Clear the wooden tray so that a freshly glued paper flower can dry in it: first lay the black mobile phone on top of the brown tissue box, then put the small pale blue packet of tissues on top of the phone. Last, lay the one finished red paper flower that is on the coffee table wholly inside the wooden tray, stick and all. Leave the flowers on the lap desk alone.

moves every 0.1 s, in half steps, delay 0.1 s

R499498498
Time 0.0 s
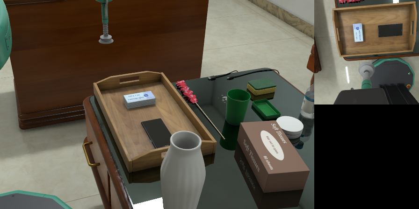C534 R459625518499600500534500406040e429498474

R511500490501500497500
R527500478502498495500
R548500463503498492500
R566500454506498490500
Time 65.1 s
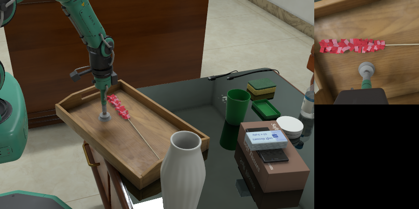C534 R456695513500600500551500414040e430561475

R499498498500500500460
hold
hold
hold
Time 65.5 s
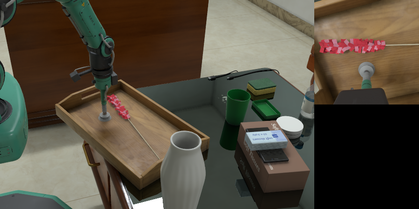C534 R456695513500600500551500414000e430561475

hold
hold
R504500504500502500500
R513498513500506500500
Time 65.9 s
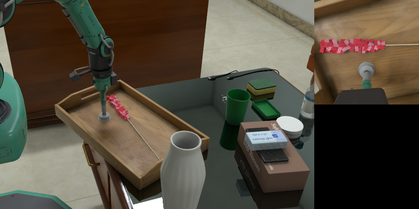C534 R455695513500600500552500414000e430562475

R524498526500512500500
R537498538500518500500
R542498544502520499500
R546498547502520499500
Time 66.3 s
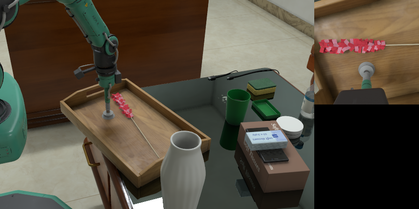C534 R459695518500600500545500411000e432564477

R546496547502520499500
R546496544502520499500
R546496544502520499500
R546496542502518499500
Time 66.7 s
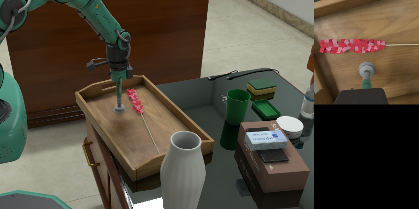C534 R468695527500600500532500405000e436571481

R542496539502516499500
R533496530502514499500
R524496522502510499530
R512496512
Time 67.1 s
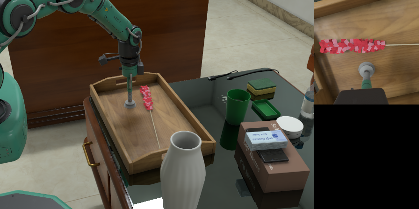C534 R477695535500600500519500402000e439578484

Re505492506
hold
hold
R497498495500500500500
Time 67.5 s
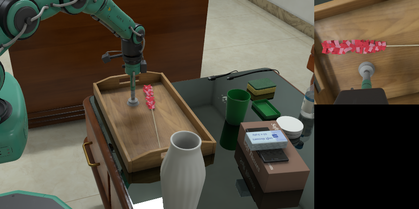C534 R479694537500600500517500402040e440578485

hold
hold
R499500498
R501494497
R501474493
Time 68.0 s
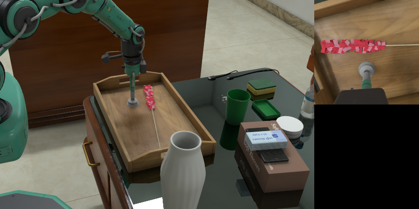C534 R478694536500600500517500402040e440578485

R499448485
R498424474
R499408462
R500406446
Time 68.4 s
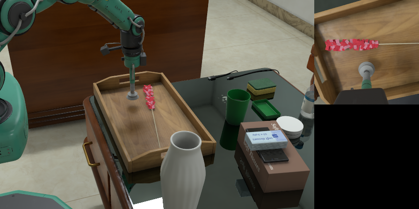C534 R478683533500600501517501402040e439570481

R498416429
R498430416
R498438411
R498450416
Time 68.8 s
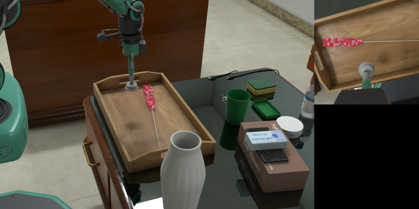C534 R478666518501600501517501402040e434555470

R499456427
R499464440
R499472453
R499484471
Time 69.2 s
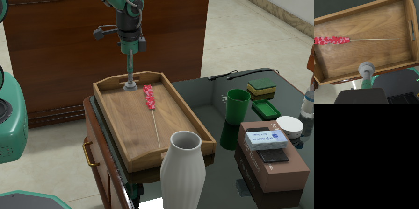C534 R478658504500600501517501402040e430545459

hold
hold
hold
hold
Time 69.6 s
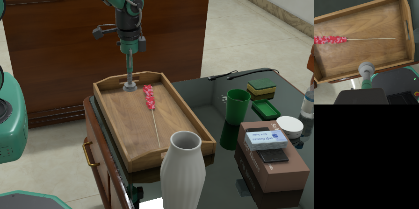C534 R478657502500600500517500402040e429544457

hold
R502500499
hold
hold
hold
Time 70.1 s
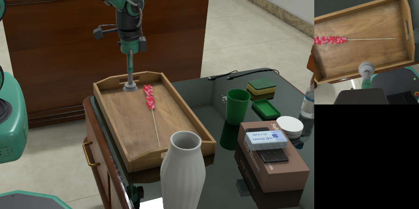C534 R478657502500600500517500402040e429544457

hold
hold
hold
hold
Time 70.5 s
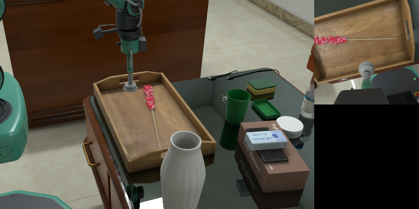C534 R478657502500600500517500402040e429544457

hold
hold
hold
hold
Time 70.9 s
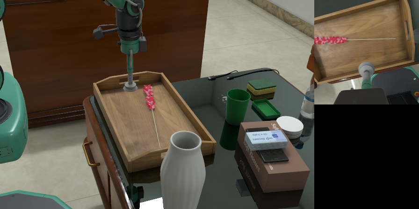C534 R478657502500600500517500402040e429544457

done
